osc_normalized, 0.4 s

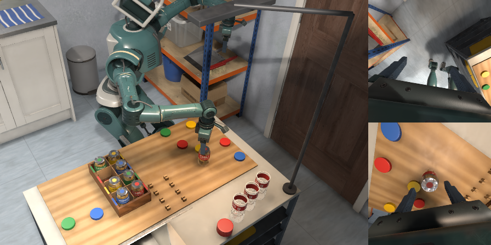R 459 -397 119, 1 0 -100, -5 -100 0, 72. L 461 264 252, 0 0 -100, 0 -100 0, 110. Base. Camera 558 -1564 1292, -12 74 -67, 98 20 4

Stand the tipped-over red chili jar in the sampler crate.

[0.017, -0.002, -0.147, 0.000, 0.000, 0.000, -0.30, 0.000, 0.000, 0.000, 0.000, 0.000, 0.000, -1.00, 0.000, 0.000, 0.000]
